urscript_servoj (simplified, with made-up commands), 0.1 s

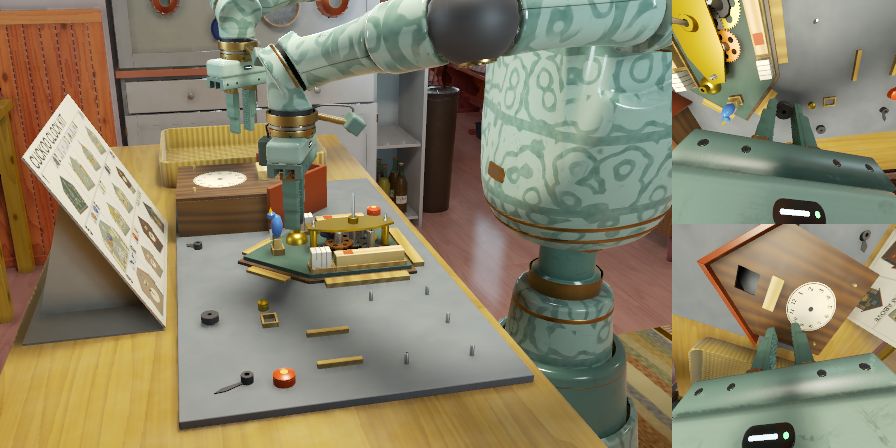R joints 100 40 -104 83 -114 96 -111, 539 -249 175, 0 0 -100, 83 56 0, 21. L joints 96 23 -106 87 118 -89 68, 501 103 122, 0 1 -100, 36 93 1, 21. Torso joints 387. Base. Camera 641 1027 475, -20 -91 -36, -98 21 -1
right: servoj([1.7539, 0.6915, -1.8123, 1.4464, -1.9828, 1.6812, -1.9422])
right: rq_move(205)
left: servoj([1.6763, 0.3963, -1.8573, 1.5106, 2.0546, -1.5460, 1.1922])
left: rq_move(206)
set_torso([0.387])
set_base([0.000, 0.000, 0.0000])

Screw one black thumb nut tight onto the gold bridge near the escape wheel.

right: servoj([1.7535, 0.6925, -1.8120, 1.4466, -1.9825, 1.6804, -1.9427])
left: servoj([1.7195, 0.3068, -1.8849, 1.5315, 2.0903, -1.5216, 1.4446])
left: rq_move(254)
set_base([0.000, 0.000, 0.0003])
